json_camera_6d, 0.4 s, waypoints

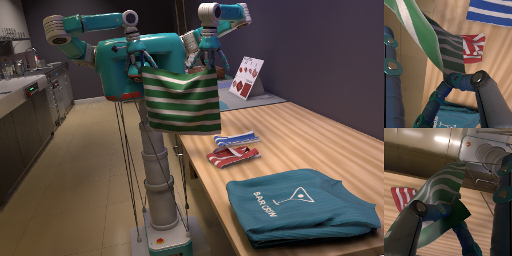R -224 -253 1501, 19 95 25, 39 -31 87, 0, tips 0 -4 119, 83 0 119, 0 4 120, -79 0 121. L 71 -237 1378, 2 95 32, 40 -30 87, 0, tips 0 8 121, 83 0 119, 0 -2 117, -76 0 122. Base. Camera 1357, -11 -95 -29
{"right": {"position": [-0.224, -0.253, 1.501], "rotation": [-0.900, 0.063, 0.432, 0.394, -0.308, 0.866], "gripper": 0.000, "thumb": [0.000, -0.004, 0.119], "index": [0.083, 0.000, 0.119], "middle": [0.000, 0.004, 0.120], "ring": [-0.079, 0.000, 0.121]}, "left": {"position": [0.071, -0.237, 1.378], "rotation": [-0.918, -0.111, 0.380, 0.395, -0.302, 0.868], "gripper": 0.000, "thumb": [0.000, 0.008, 0.121], "index": [0.083, 0.000, 0.119], "middle": [0.000, -0.002, 0.117], "ring": [-0.076, 0.000, 0.122]}, "base": [0.000, 0.000, 0.000]}

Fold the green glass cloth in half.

{"right": {"position": [-0.224, -0.254, 1.503], "rotation": [-0.900, 0.064, 0.432, 0.394, -0.306, 0.867], "gripper": 0.000, "thumb": [0.000, 0.016, 0.103], "index": [0.085, 0.000, 0.117], "middle": [0.000, -0.027, 0.090], "ring": [-0.079, 0.000, 0.121]}, "left": {"position": [0.072, -0.239, 1.380], "rotation": [-0.921, -0.109, 0.374, 0.389, -0.300, 0.871], "gripper": 0.000, "thumb": [0.000, -0.015, 0.103], "index": [0.085, 0.000, 0.118], "middle": [0.000, 0.023, 0.092], "ring": [-0.075, 0.000, 0.122]}, "base": [-0.034, -0.004, 0.038]}
